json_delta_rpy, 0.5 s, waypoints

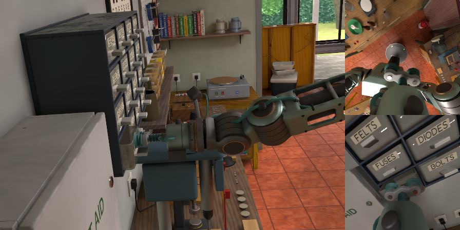R 651 -628 1408, 72 -69 0, -67 -69 -26, 0. L 386 -59 1531, 0 0 -100, 0 -100 0, 40. Camera 1064 -27 1700, -61 -72 -32, -74 67 -8

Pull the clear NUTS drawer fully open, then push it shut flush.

{"right": {"position": {"x": -36.0, "y": 35.2, "z": 1.0}, "rotation": {"roll": -0.1, "pitch": -0.1, "yaw": 0.0}}, "left": {"position": {"x": -2.2, "y": 1.8, "z": 0.6}, "rotation": {"roll": -0.1, "pitch": -0.1, "yaw": 0.0}}}
